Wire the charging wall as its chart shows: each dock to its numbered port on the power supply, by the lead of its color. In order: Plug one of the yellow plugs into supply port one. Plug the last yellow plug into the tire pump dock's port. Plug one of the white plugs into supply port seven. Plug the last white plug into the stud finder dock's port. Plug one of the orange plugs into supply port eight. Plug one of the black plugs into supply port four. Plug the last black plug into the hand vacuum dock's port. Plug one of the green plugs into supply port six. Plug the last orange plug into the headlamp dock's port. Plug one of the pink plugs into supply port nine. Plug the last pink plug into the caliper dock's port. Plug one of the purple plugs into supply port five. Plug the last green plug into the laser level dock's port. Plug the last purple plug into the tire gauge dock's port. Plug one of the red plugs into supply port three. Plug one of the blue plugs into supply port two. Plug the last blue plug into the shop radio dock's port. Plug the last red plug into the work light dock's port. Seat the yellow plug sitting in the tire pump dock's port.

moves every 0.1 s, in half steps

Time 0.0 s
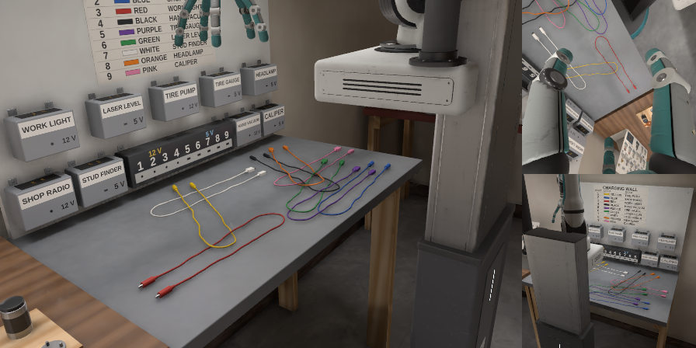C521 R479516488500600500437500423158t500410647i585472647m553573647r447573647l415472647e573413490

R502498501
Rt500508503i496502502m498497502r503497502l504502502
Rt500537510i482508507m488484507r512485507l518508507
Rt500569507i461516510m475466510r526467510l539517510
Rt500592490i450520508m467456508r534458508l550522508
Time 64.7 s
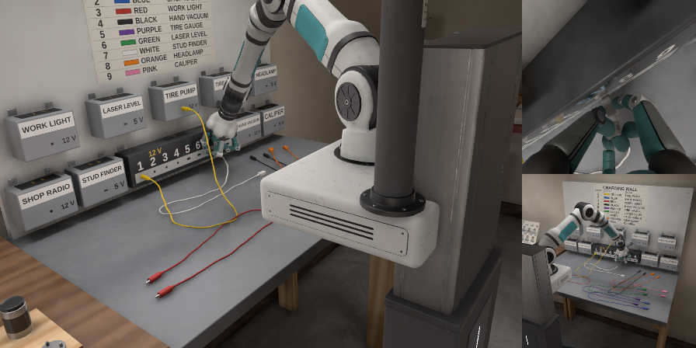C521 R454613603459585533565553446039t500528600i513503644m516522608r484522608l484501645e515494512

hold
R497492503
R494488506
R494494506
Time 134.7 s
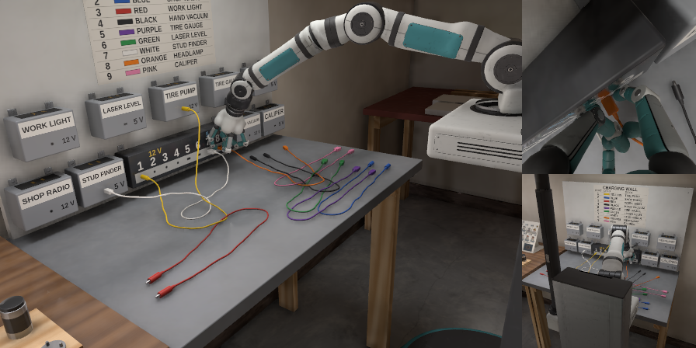C521 R461613612463586535565551444038t500528600i522494646m516522608r484521607l479493646e568516551

R499494502
R505484497l495490503
R512470489l497491503
R524462479l500494502
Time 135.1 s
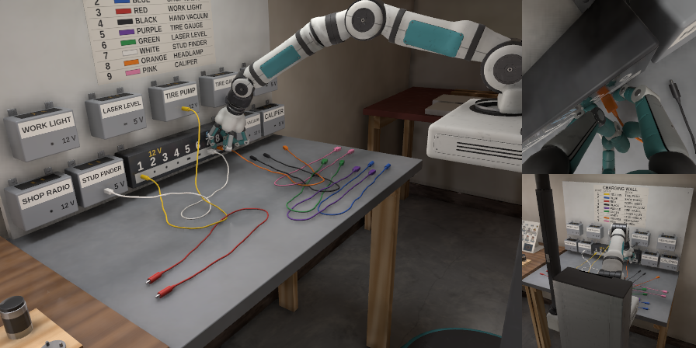C521 R462611611463586535565551444038t500528599i522494646m516522608r484521607l475488648e569513550

R540462469l504500501
R548466463l504506499
R549470461i499499500l503507498
R541478467
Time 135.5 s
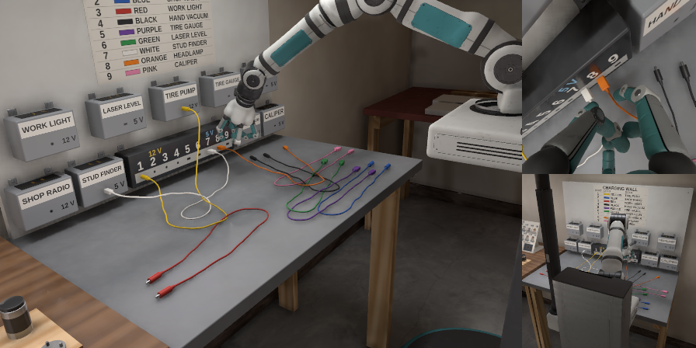C521 R471604603462585536565552444038t500528600i522494646m516522608r484521607l478490648e575498546

R529486476
R516492489
R507496498
hold
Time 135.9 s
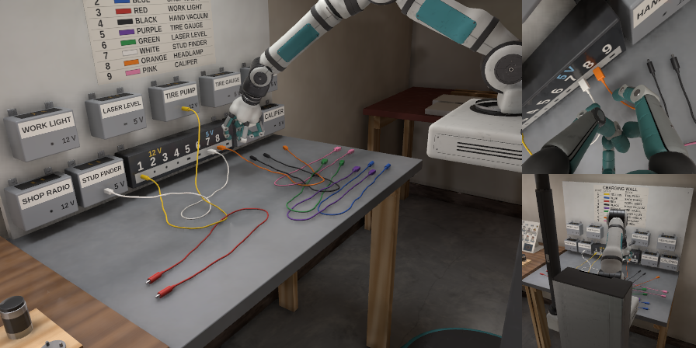C521 R475602600462586535565552444038t500528600i521493646m516522608r484521607l479493647e578493544

hold
Rt500498512i499500494r500501501l501501493
Rt500483538i502499472l498500472
Rt500476543i504498466l496499466
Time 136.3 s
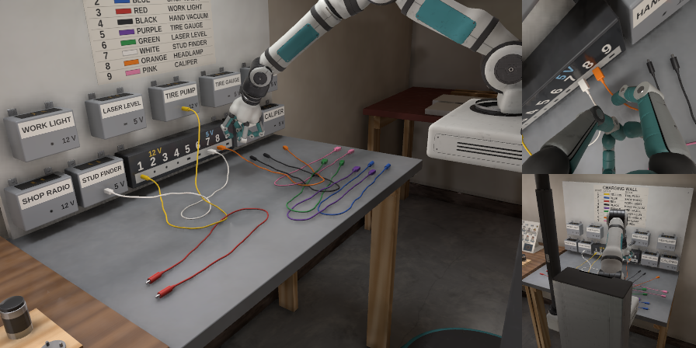C521 R475602600463586535565551444034t500522623i518494631m516522608r484522608l482494631e578493544

Rt500479530i507498471l493498471
Rt500487512i503499485l497499485
Rt500494504i504499497l495499497
Rt500495504i502499498l498499498
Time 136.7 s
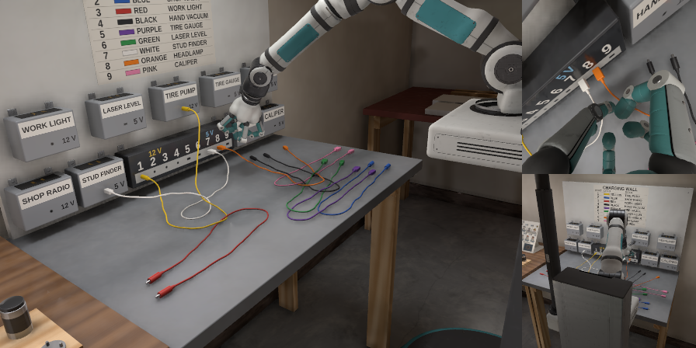C521 R475602600463586535565551444022t500503644i524492610m516522608r484522608l476492610e578493544

hold
hold
Rm497496502r503496502
hold
Rm497496502r503496502
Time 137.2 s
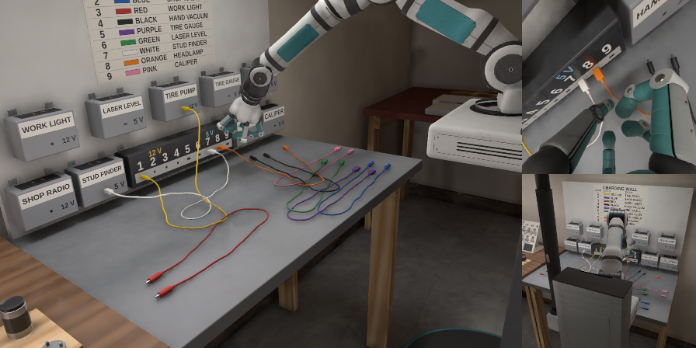C521 R475602600463586535565551444016t500500647i525491609m514519610r486520610l475492609e578493544

Rm497496502r503496502
Rm497496502r503496502
Rm497496501r503496501
Rm496496501r503496501
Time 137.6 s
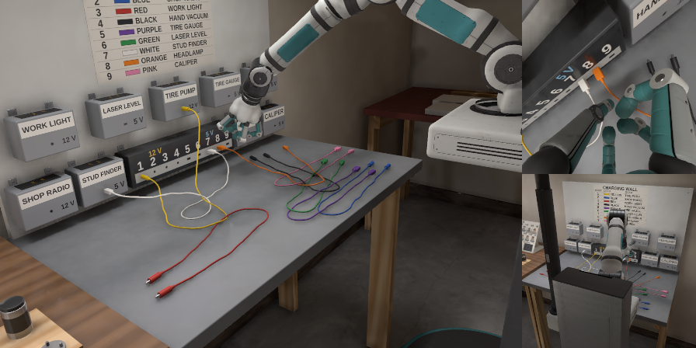C521 R475602600463586535565551444009t500500647i525491609m511515612r489515612l475492609e578493544

Rm497497502r503497502
Rm498498503
Rm500499503r501499503
Rm500500504r500500504
Rm501501504r499500504
R508496496m501501504r499501504
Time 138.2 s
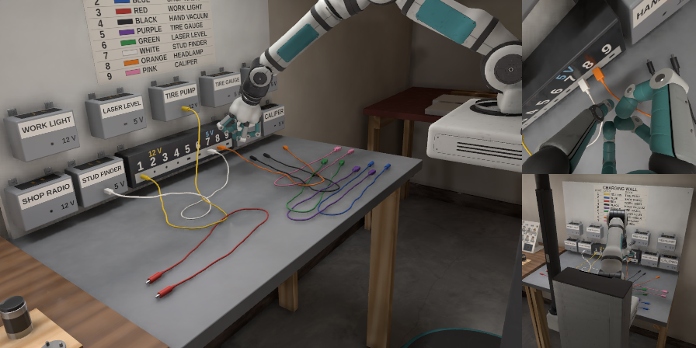C521 R475602600463586535565551444005t500500647i525491609m509513617r491513617l475492609e578493544

R522496484501500498500m501501504r499501504
R537496470503500497500m501501504r499501504
R553496456506502496500m501501504r499501504
R561496451506502496500m501501504r499501504
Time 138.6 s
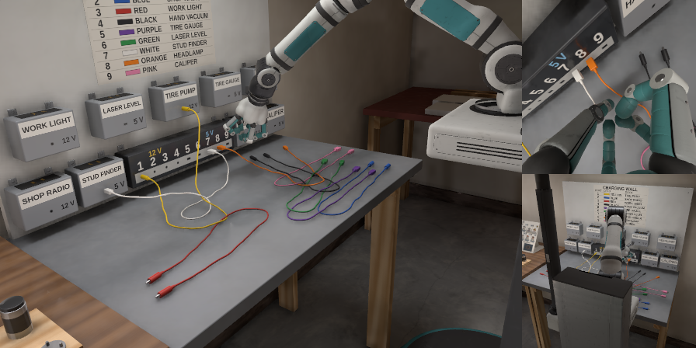C521 R482602594465586538566551445007t500500647i525491609m510514622r490514622l475492609e581487540

R554496457505500497500m501501504r499501504
R539498471m501501504r499501504
R522500484501500498500m501501504r499501504
R508500494501500498500m501502504r499502504
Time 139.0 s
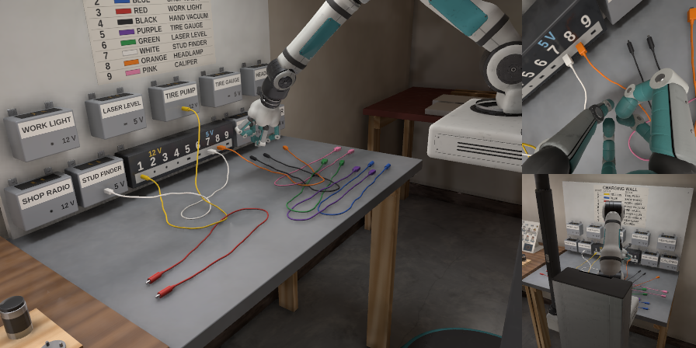C521 R490602587466585540566552446009t500500647i525491609m511515627r489515627l475492609e585481537

R502498501m501502504r499502504
Rm501502504r499502504
Rm501502504r499502504
Rm501502504r499502504
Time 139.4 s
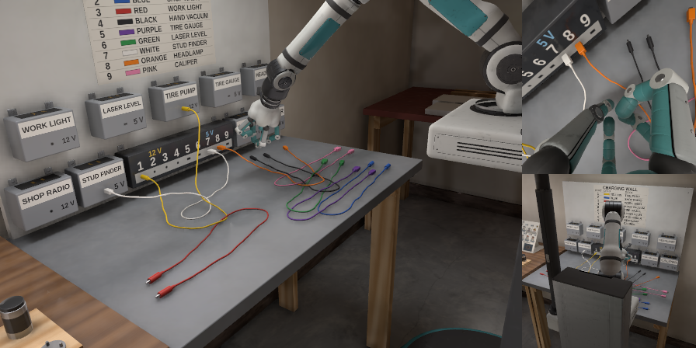C521 R490602587466585540566552446013t500500647i525491609m513518632r487517631l475492609e585482537

Rm502502504r498502504 B502504500
Rm502502504r498502504 B507515500
Rm502502504r498502504 B513528501
Rm502503503r498503504 B516535501
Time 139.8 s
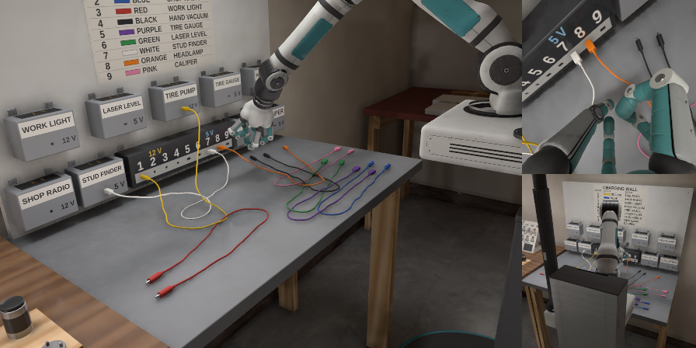C521 R482602583466585540566552446018t500500647i525491609m515521637r485521637l475492609e578482534

Rm502503503r498503503 B516533501
Rm502503503r498503503 B511522501
Rm502502503r498503503
Rm502502503r498503503
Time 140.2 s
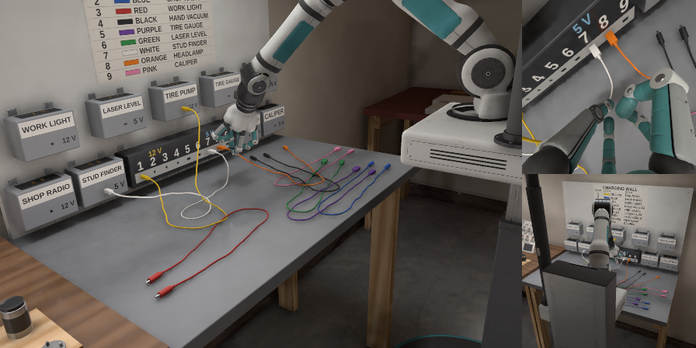C521 R474602579466585540567552446024t500500647i525491609m518524641r483524641l475492609e569481529

Rm502502503r498503503
Rm502503503r498503503
Rm502503503r498503503
Rm502503503r498503503
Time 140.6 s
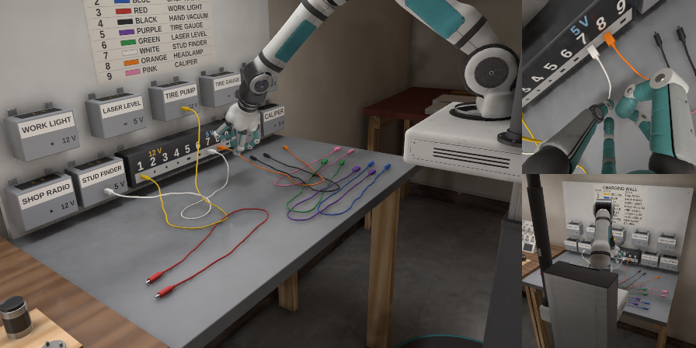C521 R474602579466585540567552446029t500500647i525491609m520527644r480527644l475492609e569482529

Rm502503503r498503503
hold
hold
hold
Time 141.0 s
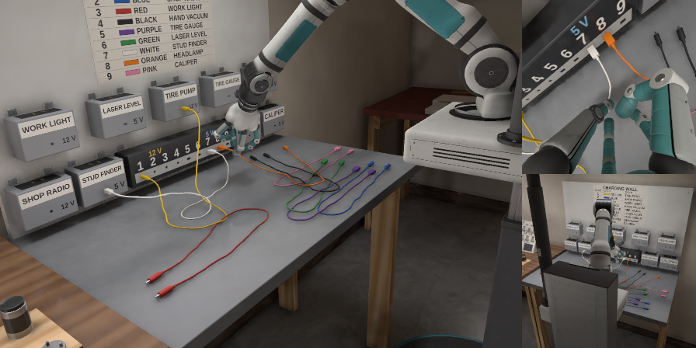C521 R474602579466585540567552446033t500500647i525491609m522530647r478530647l475492609e569481529

R515498518501504503500
R528498541503510503500
R537498561503514505500
R542498575504516508500
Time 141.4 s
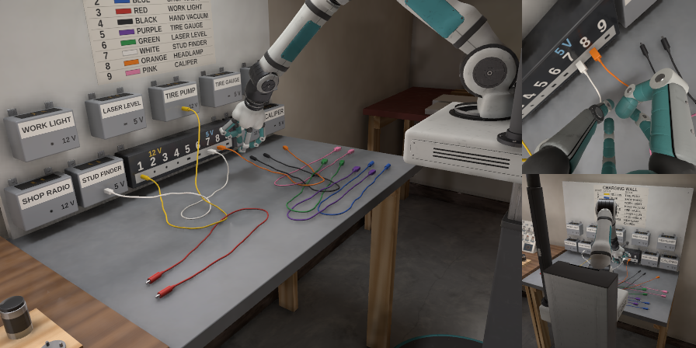C521 R480602590467583544561555442033t500500647i525491609m522530647r478530647l475492609e570481532

R542498584503518509500
R538498587503518511500
R536500588504518512500
R533504585505518510500
